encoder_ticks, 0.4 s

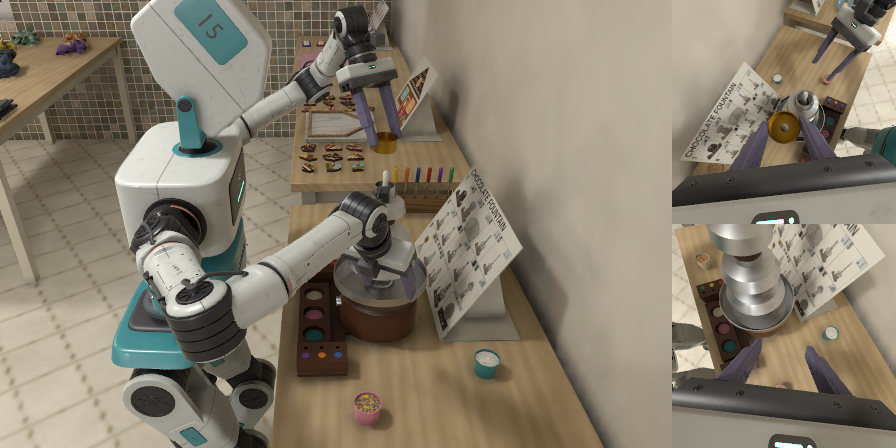R joints 120 65 -106 115 -68 65 -12, 456 -190 251, 25 43 -87, 87 -50 0, 80. L joints 109 33 -58 92 -76 102 12, 464 89 447, 28 -40 -87, -82 -57 0, 57. Torso joints 332. Base. Camera 336 -1056 910, 1 86 -51, 100 -2 0
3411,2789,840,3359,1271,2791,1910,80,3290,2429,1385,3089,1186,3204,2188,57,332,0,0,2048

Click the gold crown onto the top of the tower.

3430,2787,819,3359,1278,2784,1907,80,3318,2299,1352,3027,1171,3160,2210,47,331,0,0,2048
